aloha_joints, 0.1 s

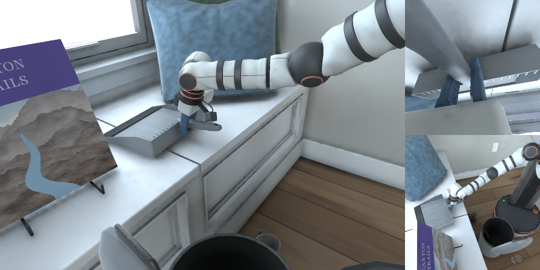R joints 23 45 54 35 -69 18, 423 -572 539, 23 -20 -95, 66 75 0, 24. Torso joints 513. Camera 471 133 925, -13 -86 -50, -98 17 -5
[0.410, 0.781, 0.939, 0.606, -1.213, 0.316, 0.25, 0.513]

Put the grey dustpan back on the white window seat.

[0.387, 0.778, 0.961, 0.605, -1.196, 0.329, 0.00, 0.513]
